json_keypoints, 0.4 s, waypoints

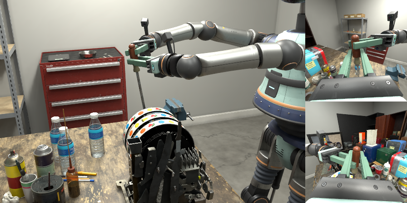R 726 49 1331, 54 84 2, 83 -53 -15, 22. L 721 51 1304, 48 -88 -6, -87 -48 10, 25. Camera 941 1044 1540, -25 -90 -35, -96 28 -2
{"right": {"points": [661.7, -52.3, 1329.0, 708.8, 59.9, 1334.2, 743.7, 37.8, 1327.8]}, "left": {"points": [663.8, 155.7, 1311.7, 701.4, 39.6, 1306.3, 740.8, 61.4, 1301.9]}}

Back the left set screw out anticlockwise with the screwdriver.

{"right": {"points": [661.4, -51.6, 1325.6, 703.0, 64.2, 1330.2, 748.7, 35.1, 1322.0]}, "left": {"points": [664.3, 155.6, 1311.8, 713.1, 45.7, 1305.2, 730.5, 55.4, 1303.3]}}
